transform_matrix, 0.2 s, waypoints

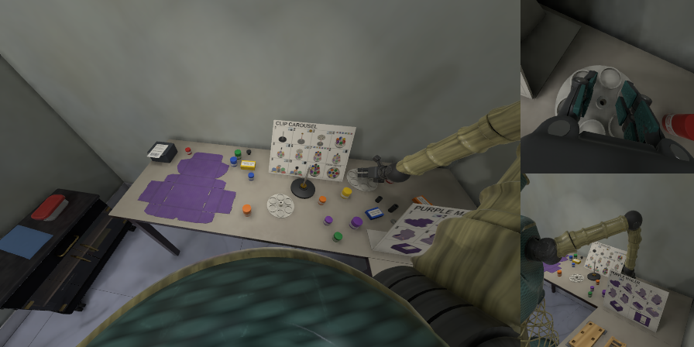R 632 -709 51, 63 -13 -76, -22 -98 -1, 44. Base. Camera 127 -17 780, 64 -12 -76, -19 -98 0
matrix: 0.743 -0.221 0.632 0.632 -0.176 -0.975 -0.134 -0.709 0.646 -0.012 -0.764 0.051; gripper: 0.044
base: 0.000 0.000 0.000

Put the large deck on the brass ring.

matrix: 0.743 -0.220 0.633 0.632 -0.175 -0.975 -0.134 -0.709 0.647 -0.012 -0.763 0.044
